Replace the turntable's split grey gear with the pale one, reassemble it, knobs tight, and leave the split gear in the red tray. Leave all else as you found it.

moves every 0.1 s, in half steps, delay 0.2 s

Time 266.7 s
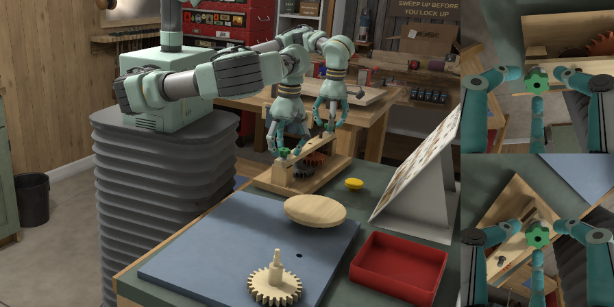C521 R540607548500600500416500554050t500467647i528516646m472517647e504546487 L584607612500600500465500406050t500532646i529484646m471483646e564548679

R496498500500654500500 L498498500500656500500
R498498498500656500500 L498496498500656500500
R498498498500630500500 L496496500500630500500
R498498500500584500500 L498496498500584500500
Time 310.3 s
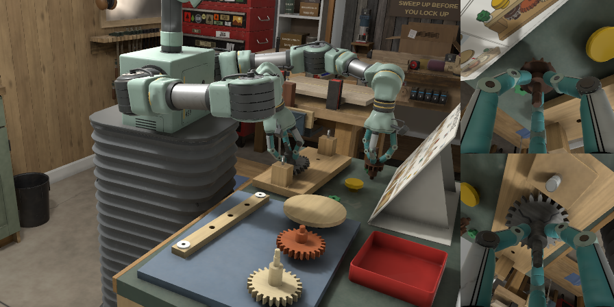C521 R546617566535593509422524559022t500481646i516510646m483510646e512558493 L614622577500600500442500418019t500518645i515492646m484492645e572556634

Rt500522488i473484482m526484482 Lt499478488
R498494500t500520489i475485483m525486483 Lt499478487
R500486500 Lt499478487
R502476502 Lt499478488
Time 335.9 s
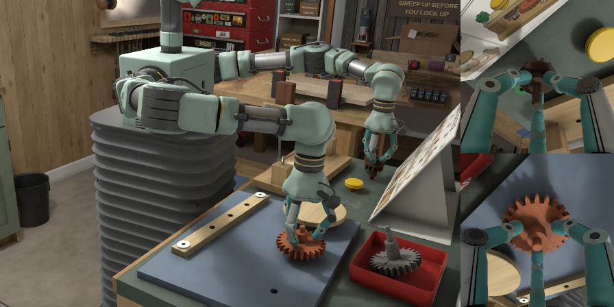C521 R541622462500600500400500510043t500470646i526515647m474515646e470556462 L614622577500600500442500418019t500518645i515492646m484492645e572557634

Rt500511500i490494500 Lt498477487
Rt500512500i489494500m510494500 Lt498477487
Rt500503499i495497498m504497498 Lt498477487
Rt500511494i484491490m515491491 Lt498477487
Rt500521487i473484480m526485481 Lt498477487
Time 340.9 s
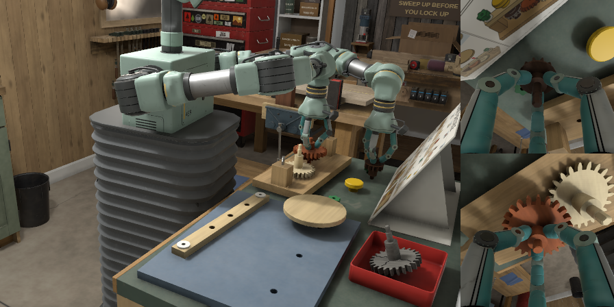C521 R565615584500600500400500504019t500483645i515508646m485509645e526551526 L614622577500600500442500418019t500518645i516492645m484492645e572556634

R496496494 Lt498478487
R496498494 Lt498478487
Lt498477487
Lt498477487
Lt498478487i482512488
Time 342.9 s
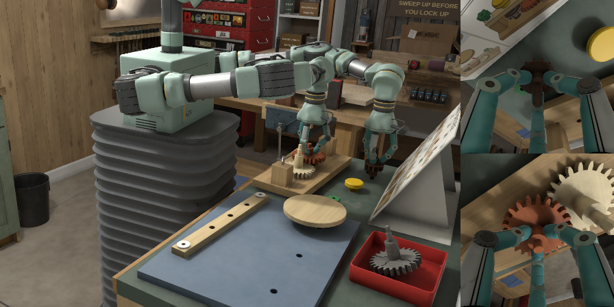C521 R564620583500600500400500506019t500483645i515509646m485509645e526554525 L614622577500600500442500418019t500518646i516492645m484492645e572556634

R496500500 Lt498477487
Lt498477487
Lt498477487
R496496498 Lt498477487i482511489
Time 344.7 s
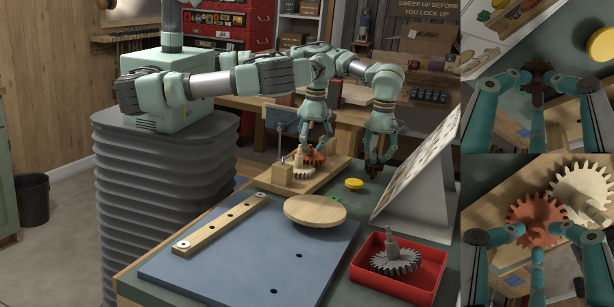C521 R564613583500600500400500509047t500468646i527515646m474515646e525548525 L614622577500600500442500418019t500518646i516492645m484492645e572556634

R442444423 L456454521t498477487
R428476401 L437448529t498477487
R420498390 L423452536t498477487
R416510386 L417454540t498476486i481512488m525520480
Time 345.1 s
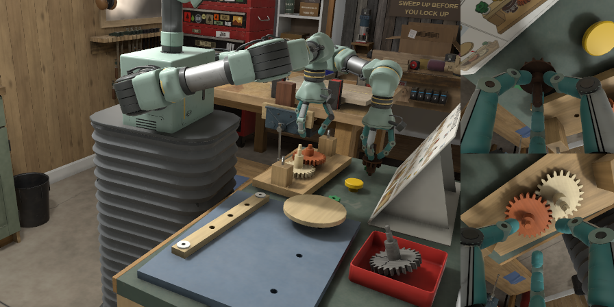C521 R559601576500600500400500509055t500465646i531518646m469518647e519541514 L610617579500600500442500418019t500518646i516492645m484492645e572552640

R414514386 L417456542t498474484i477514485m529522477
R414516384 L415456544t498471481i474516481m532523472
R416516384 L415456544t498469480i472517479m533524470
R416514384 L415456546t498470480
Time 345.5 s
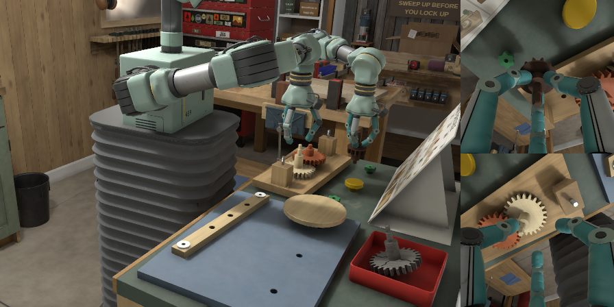C521 R546602557501600500400501509055t500465646i531518646m469518647e508542495 L598610586501600500442500418019t500518645i515492645m484492645e570547653

R416516386 L417462546500498502500t498471481
R416518386 L417472548t498472482
R416522386 L427502543t498472482m533524471
R416524386 L441532535t498474484i475515482m530522474
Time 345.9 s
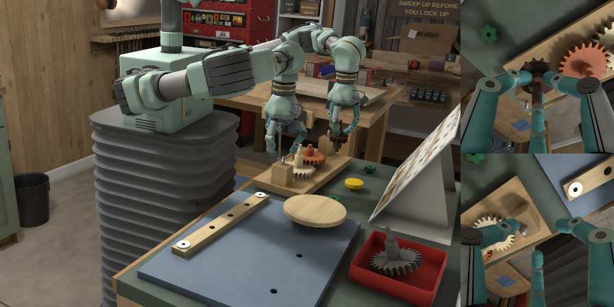C521 R533605538501600500400501509055t500465646i531518646m469518647e493544477 L584604593500600500443500418019t500517645i515492645m484492645e568543663

R416526386500502500500 L462554523t498473483i475516481m531523473
R418528388 L478560512t498477487i481512488m525520480
R418528388 L490546504t498478487i482511489m524520481
R418528388 Lt498477487
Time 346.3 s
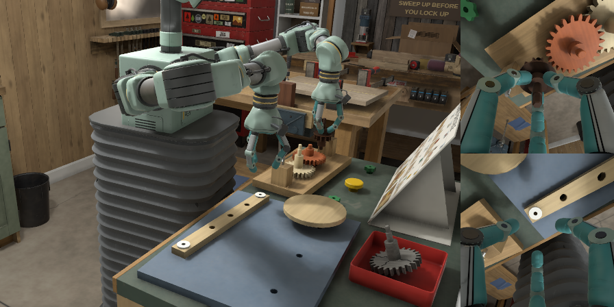C521 R520609520501600500400501509055t500465646i531518646m469518647e472549464 L576609598500600500443500418019t500517645i515492645m484492645e568547668

R416528388 Lt498477487
R416528388 L498500502t498477487i482512489
R416528388 Lt498477487
R418528390 Lt498477487
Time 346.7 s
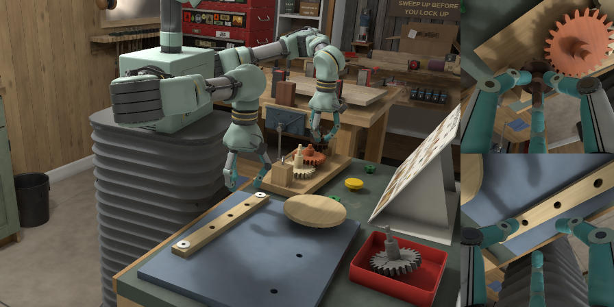C521 R505615499501600500400501509055t500465646i531518646m469518647e448555457 L575614598500600500443500418019t500517645i515492645m484492645e568549668

R418528390 Lt498477487
R418528390 Lt498477487
R420526392 Lt498477487
R424524396 Lt498477487
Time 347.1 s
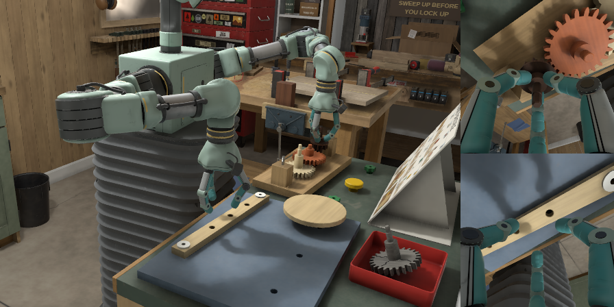C521 R494619483501600501400501509055t500465646i531518646m469518647e425563456 L575614598500600500443500418019t500517645i516492645m484492645e568549668

R434522413 Lt498477487
R449520433 Lt498477487
R467514459 Lt498477487
R482508478 Lt498477487
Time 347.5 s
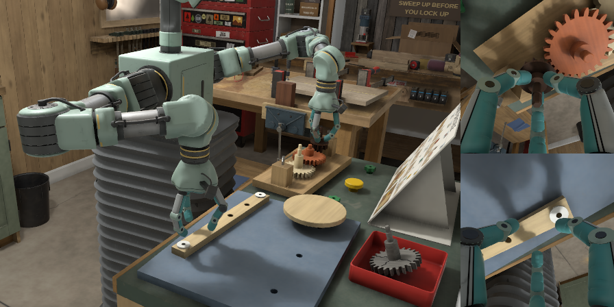C521 R482624466501600501400501510055t500465646i531518646m469518647e411570460 L575614598500600500443500418019t500517645i516492645m484492645e568549668

Lt498477487
Lt498477487
Lt498477487
Lt498477487
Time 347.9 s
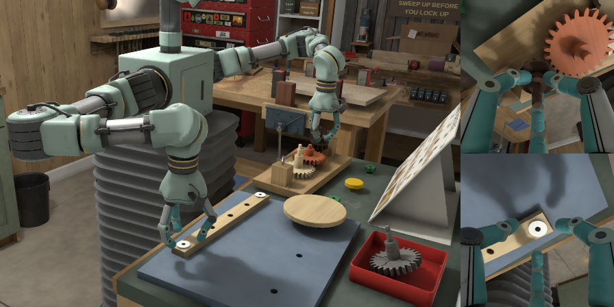C521 R479626462501600500400501509055t500465646i531518646m469518647e408571460 L575614598500600500443500418019t500517645i516492645m484492645e568549668

Lt498478487
Lt498478487
R500496506 L500498504t498477487
R502496508 Lt498477487
L500498506t498477487
Lt498477487
L500498504t498477487
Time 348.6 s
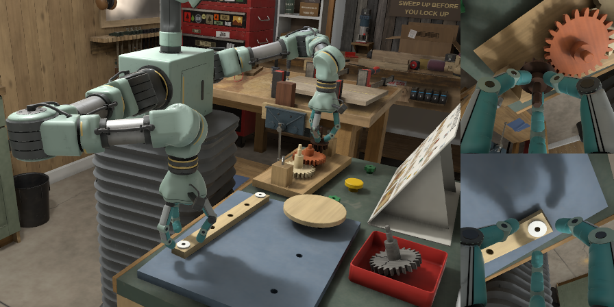C521 R479626462501600500400500509055t500465646i531518646m469518647e409571460 L575614598500600500443500418019t500518645i516492645m484492645e568549669

Lt498477487
Lt498477487m525519481
Lt498478487
L498502502500500498500t498478487
L500504502t498477487
L500508502t498477487
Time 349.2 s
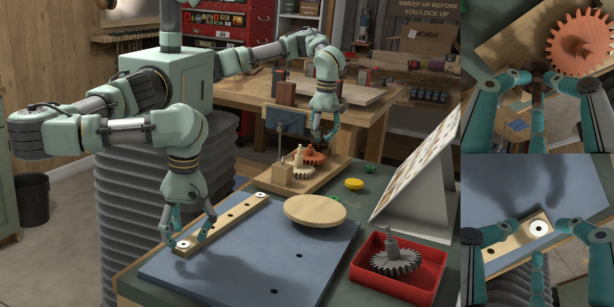C521 R479626463501600500400500509055t500465646i531518646m469518647e409571460 L575614599500600500443500418019t500518645i516492645m484492645e568549669

L500510502t498478487
L498510502t498478487
L498510502t498478487
L498510502t498477487
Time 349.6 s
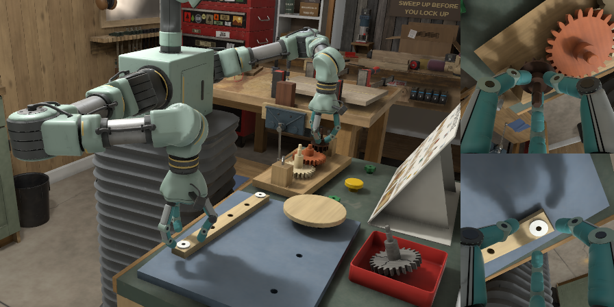C521 R479626463501600500400500509055t500465646i531518646m469518647e409571460 L575615598501600500443500418019t500518645i516492645m484492645e568550668

L498510502t498477487
L498510502t498478487
L498510502t498478487
Lt498478487
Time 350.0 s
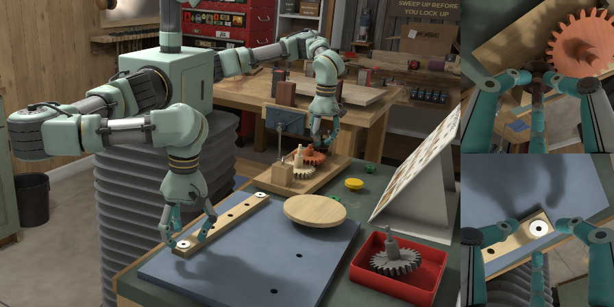C521 R479626463501600500400501509055t500465646i531518646m469518647e409571460 L575617598500600500443500418019t500517645i516492645m484492645e569551668

Lt498478487
Lt498478487
L500500504t498478487
Lt498478487
Lt498478487
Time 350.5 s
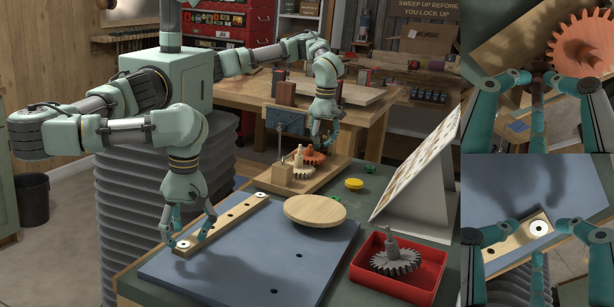C521 R479626463501600500400501509055t500465646i531518646m469518647e409571460 L575619598501600500443500418019t500518645i516492645m484492645e569552668

Lt499487494i489507494m514512491
L498500502500498500500t500499500i499501500m502501500
Lt500501500i501499500m499499500
L498500502500496500500t500502500i502499500m498499500
L498490502t500503499i503498499m497499499
L500464502t500507500i507496500m494497500
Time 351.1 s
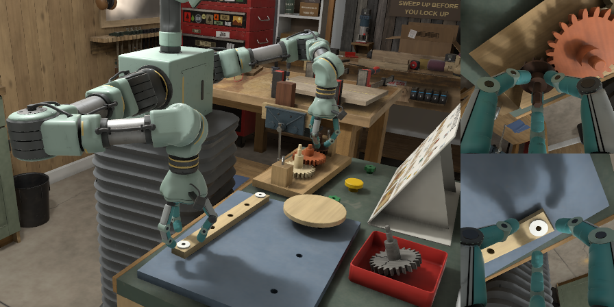C521 R479626463501600500400501509055t500465646i531518646m469518647e409571460 L575619598501600500444500417024t500520646i517491646m482490646e569552668

L498434502t500515501i513492501m487492501
L498408502m489493501
L490400492500494500500
L477402472500486500500
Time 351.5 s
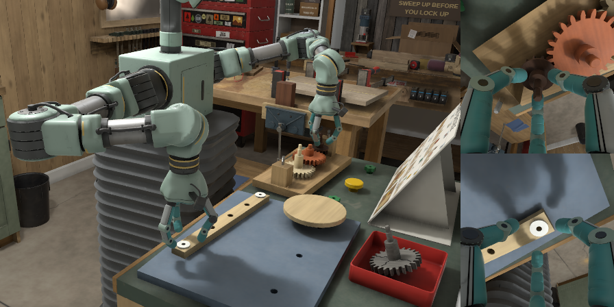C521 R479626463500600500400500509055t500465646i531518646m469518647e409571460 L575613598500600500445500417044t500531646i526486646m474485646e568547668

L459426447500478500500
L440458419500468500500
L428488401500462500500
L422506392500456502500
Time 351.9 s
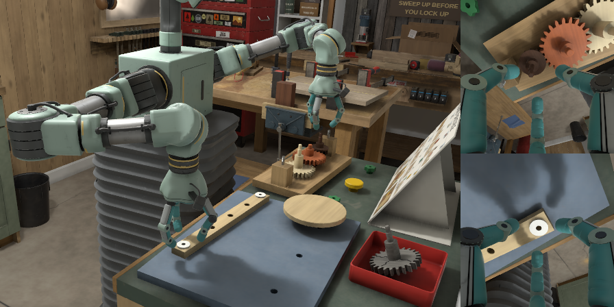C521 R479625463501600500400501509055t500465646i531518646m469518647e409571460 L572599593501600500451500413055t500536647i531483646m469482647e567540661

L420514390500456502500
L418516390498454502500
L418514390498456500500
L418514390498454500500
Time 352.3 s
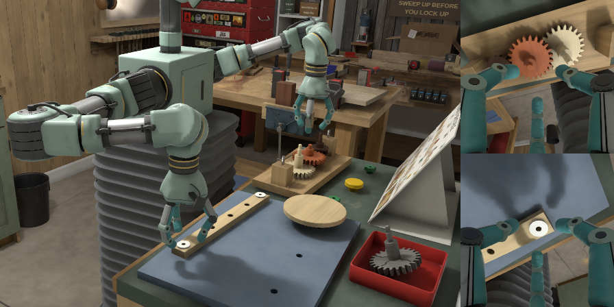C521 R479626463500600500400500509055t500465646i531518646m469518647e409571460 L560599575500600501473501404055t500536647i531483646m469482647e568540642

L418514390498456500500
L418516390498454500500
L418516390498456500500
L418518392500454500500
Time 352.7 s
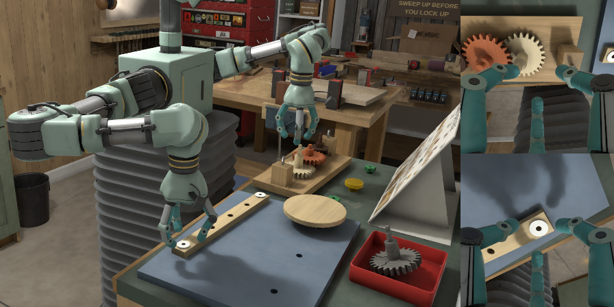C521 R479626463500600500400500509055t500465646i531518646m469518647e409571460 L547602557500600500498500400055t500536647i531483646m469482647e566543622

L422528396500456500500
L428548403498460500500
L436570415498466500500e460566401
L447588431498472500500
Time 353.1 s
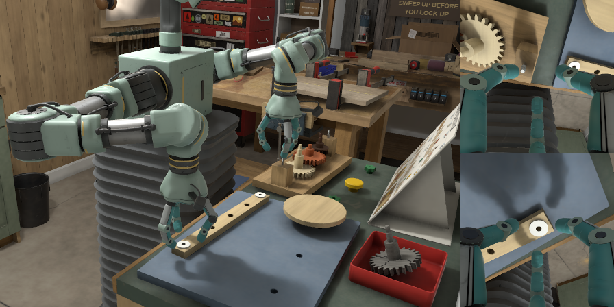C521 R479626463501600500400500509055t500465646i531518646m469518647e409571460 L534606539500600501523501403055t500536647i531483646m469482647e559547602

L457588445498478500500
L467574461498482500500
L477554474
hold
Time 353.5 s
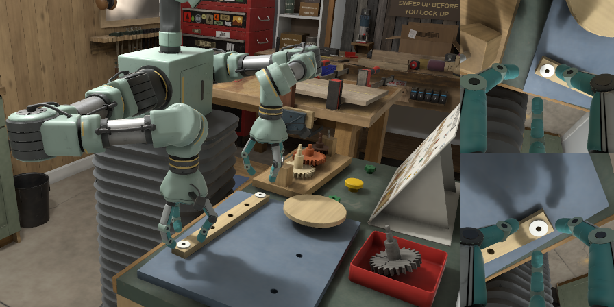C521 R479626463501600500400501509055t500465646i531518646m469518647e409571460 L526620527500600501538501407055t500536647i531483646m469482647e554558590

hold
hold
hold
hold
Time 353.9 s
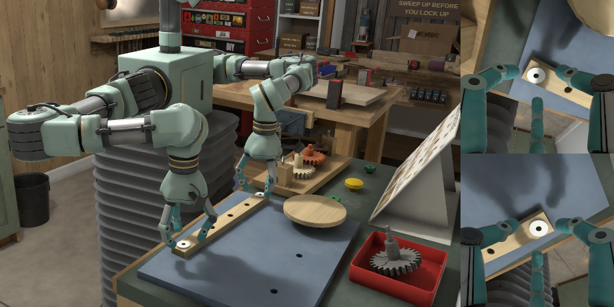C521 R479626463501600500400501509055t500465646i531518646m469518647e409571460 L524625524500600500541500409055t500536647i531483646m469482647e553561589

R500510500 L498512502500498500500
R502522498500500502500 L498526502
R502530500 L498536502
R502528500 L498534502
R500520502 L498524502
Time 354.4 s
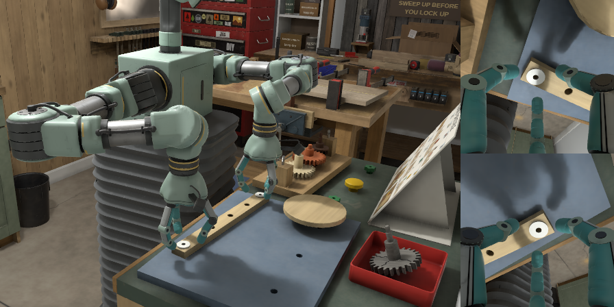C521 R480628462500600500400500509055t500465646i531518646m469518647e410571460 L523628524500600500542500409055t500536647i531483646m469482647e553563588

hold
hold
hold
hold
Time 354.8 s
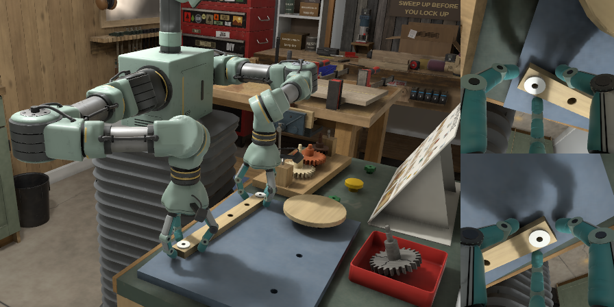C521 R480631462500600500400499509055t500465646i531518646m469518647e410571460 L523632524500600500542500409055t500536647i531483646m469482647e553565588

Rt500507500i493496500m507496500 Lt500492500i493504500m507504500
Rt500511500i490495500m510494500 Lt500488500i490506500m510506500
Rt500511500i490495500m510494500 Lt500494500i495502500m505503500
Rt500502500i497498499m504498499 Lt500497498i495502498m505502498
Rt500504498i494496497m507496496 Lt500494497i492504496m509505496
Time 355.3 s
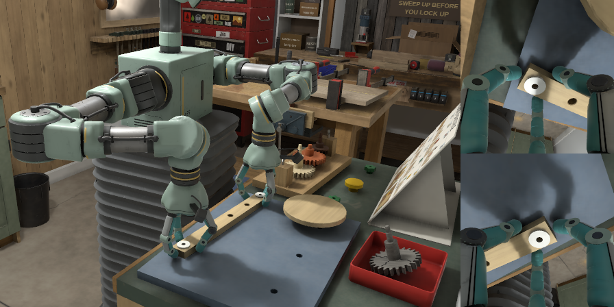C521 R480631462500600500400500509041t500472646i524514646m475514647e410571460 L523632524500600500542500409041t500528647i525486647m475486647e553565588

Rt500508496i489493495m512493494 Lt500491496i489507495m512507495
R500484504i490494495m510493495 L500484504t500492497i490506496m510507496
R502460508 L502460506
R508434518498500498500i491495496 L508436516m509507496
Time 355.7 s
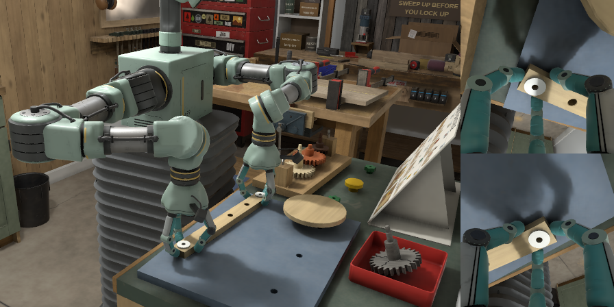C521 R480631462500600500400500509038t500473646i523513646m477514646e410571460 L523632524500600500542500409038t500527646i523487646m477486646e553565588

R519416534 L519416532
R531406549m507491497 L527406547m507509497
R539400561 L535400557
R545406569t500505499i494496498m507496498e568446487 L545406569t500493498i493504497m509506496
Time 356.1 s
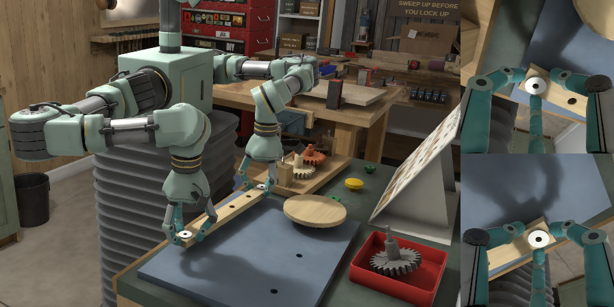C521 R481622465500600499400501510032t500475645i521512644m480514645e413569459 L525622527500600500542500409036t500527645i522488645m478485646e555557592

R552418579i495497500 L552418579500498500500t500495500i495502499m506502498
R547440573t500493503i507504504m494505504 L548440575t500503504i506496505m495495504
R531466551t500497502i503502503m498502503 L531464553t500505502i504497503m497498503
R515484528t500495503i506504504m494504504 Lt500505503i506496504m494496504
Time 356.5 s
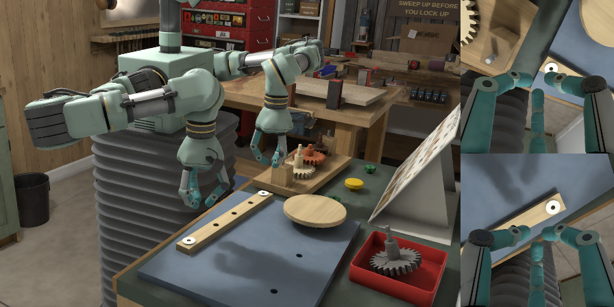C521 R489608475501600499400501509014t500482643i512507642m488507642e424560457 L533608538500600500543500409015t500518643i513493642m487493642e560548605

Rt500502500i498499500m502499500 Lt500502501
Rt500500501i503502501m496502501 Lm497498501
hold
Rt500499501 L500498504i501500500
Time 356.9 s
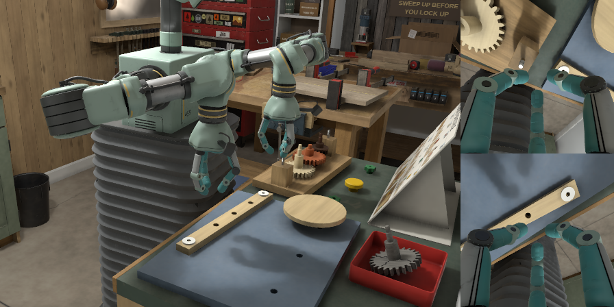C521 R492605480500600499400500510025t500478646i517510646m484510646e427558457 L536605542500600500543500410029t500523647i519489647m481489646e562546608

Rt500498501i503502501m497502501 L500498504t500501500i502499500m498499500
R492508494500516500500t500494500i506503500m494503500 L490498490t500509500i509495500m491495500
R482522480500538500500i505503500m495503500 L475498468t500512500i511494500m489494500
R471540463500564500500 L463516447500502500500
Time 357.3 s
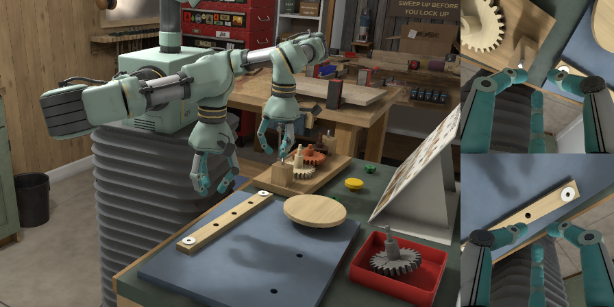C521 R492605480500600499401500511034t500475647i522513647m479512647e427559457 L536605542500600500543500410035t500526647i522487647m478487646e561546607

R463552451500582500500 L455542433
R461558447500592500500 L457570437
R459560447500596500500 L465586449
R463554453500588500500 L475584466498502500500
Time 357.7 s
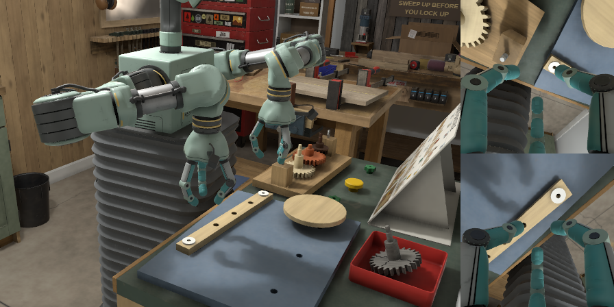C521 R488612474500600500410500543042t500471646i525514646m475514647e420565457 L530609534500600500542500409054t500535647i530482647m469482646e557550597

R469544461500574500500 L484572480
R477528474498552500500 L490548490
R488514486
hold
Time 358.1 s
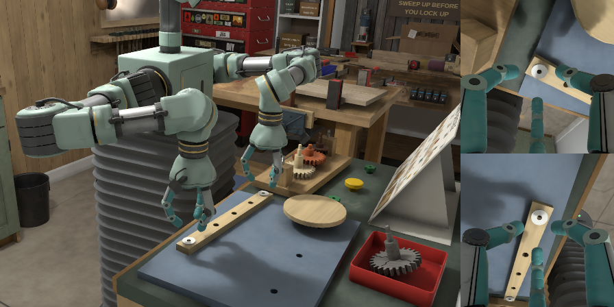C521 R482621466500600500442500581042t500471646i525515646m475514647e413569459 L526623527500600500541500409055t500536647i531482647m469482646e555558592

L498500502
hold
R498498502500500500500
R498502502 L498498504500494500500t500495500i495503500m504502500
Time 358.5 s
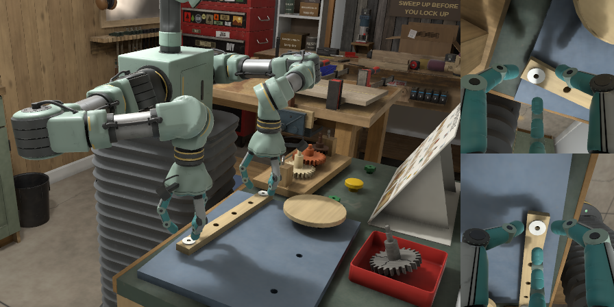C521 R482622465500600500446500584042t500471646i525515646m475514647e412570459 L526625527500600500541500409055t500536647i531482647m469482646e555559591

R498514502 L500502504500472500500
R498526504 L500506506500448500500t500495500i495503500m504502500
R498530504 L502508506500432500500m501501500
R498526504 L500510506500426498500t500492497i491506496m509505497
R500514502 L500512506500430500500t500499500i499500500m502501500
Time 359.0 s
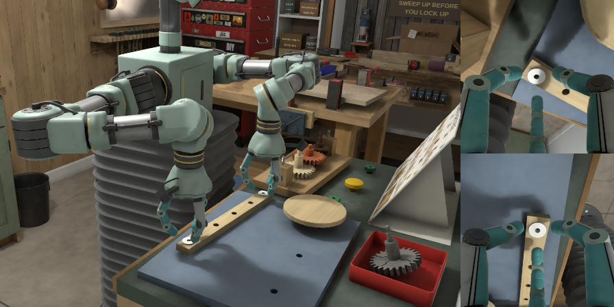C521 R481625465500600500446500584042t500471646i525515646m475514647e412570459 L526625527500600500556500417045t500530647i526485647m473484646e555561592

L500512504500442500500
L500510504500462500500e500526496
hold
Li501500500
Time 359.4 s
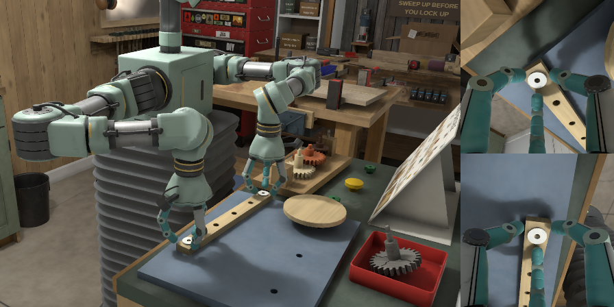C521 R481628465500600500446500584042t500471646i525515646m475515646e412570459 L526628528500600500582500443040t500528646i524486646m476486646e556564592

L498498502
hold
Rt500501500i499499500m501499500 Lt500498500i498501500m501501500
Rt500505500i496498500m504497500 Lt500495500i496503500m504502500
Lt500495500
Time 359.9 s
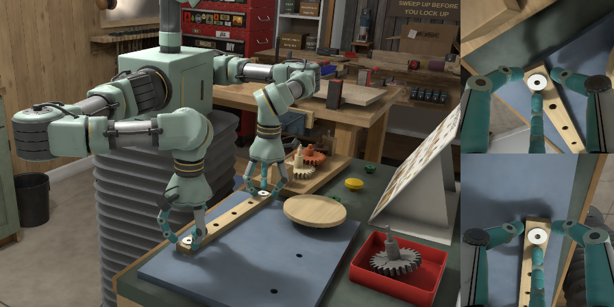C521 R482628465500600500446500584042t500471646i525515646m475515646e412571459 L527628528500600500585500448041t500529647i525486647m475485646e556566592

Rt500505500i496498500m504498500 Lt500495500i496503500m504502500
Rt500505500i496498500m504498500 Lt500496500i500499500m504502500
Ri496498500m504498500 Lt500497500i500499499m504503500
Rt500502499i497498499m503498499 Lt500499499i496501498m501501499
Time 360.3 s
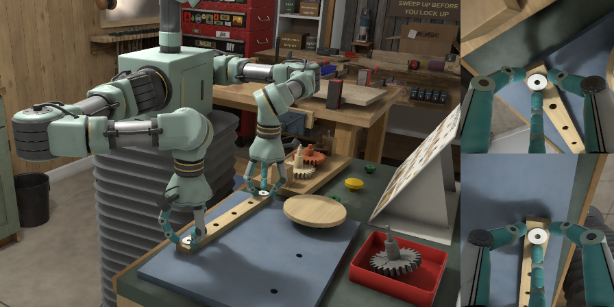C521 R482628465500600500446500584032t500477646i521512646m479512646e412571459 L526628528500600500585500448032t500523647i522488647m479487646e556566592

Rt500505498i493496497m507496497 Lt500495498i491505497m505503498
Rt500508497i490494495m510494495 Lt500495498i490506497m505503498
Rt500508497m509495496 Li492504498m505503498
Rt500496501i504502502m496502502 Lt500496499i495503498m504503498
